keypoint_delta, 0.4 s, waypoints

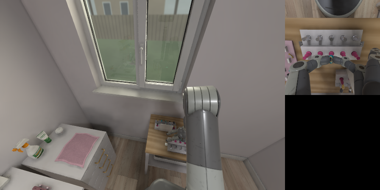R 337 826 409, 0 100 0, -97 0 24, 5, tips 0 -18 158, 30 117 164, 0 10 160, -30 116 164. Base. Camera 891, 0 62 79, 100 0 0

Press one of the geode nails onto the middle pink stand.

R500496500495499501504499499t500504498i500501499m500494497r500497502 B500500500
